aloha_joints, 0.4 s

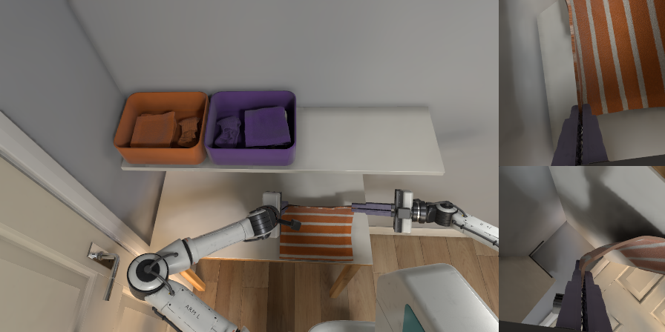R joints 76 45 -105 84 7 42 27, 522 -26 888, 12 98 -17, -82 1 -58, 3. L joints 113 59 -124 121 -117 44 -21, 525 204 884, 56 -25 -79, -82 1 -58, 3. Torso joints 299. Base. Camera 61 202 1923, 51 11 -86, 6 -99 -8
[1.972, 1.035, -2.166, 2.115, -2.039, 0.764, -0.358, 0.03, 1.327, 0.779, -1.827, 1.461, 0.118, 0.725, 0.464, 0.02, 0.299, 0.000, 0.000, 0.000]

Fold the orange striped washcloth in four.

[1.902, 1.002, -2.170, 2.061, -2.165, 0.703, -0.295, 0.04, 1.282, 0.715, -1.801, 1.329, 0.115, 0.783, 0.411, 0.04, 0.298, 0.000, 0.000, 0.000]
